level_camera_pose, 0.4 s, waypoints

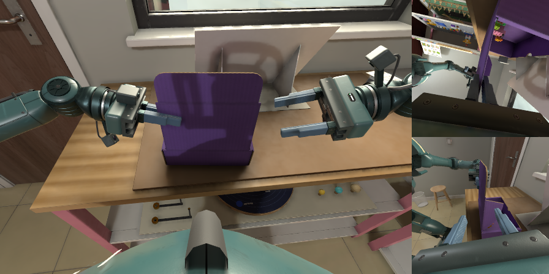R 153 230 282, -95 30 9, 2 -24 97, 62. L -63 251 301, 97 25 0, 0 1 100, 8. Base. Head 0 46. Camera 428, 0 72 70, 100 0 0
R538558320405530509502476597062 L484563325597525500500501600008 B500500500 E500500

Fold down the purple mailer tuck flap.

R532550309406529521501444583062 L485565325597526499501501600004 E501499
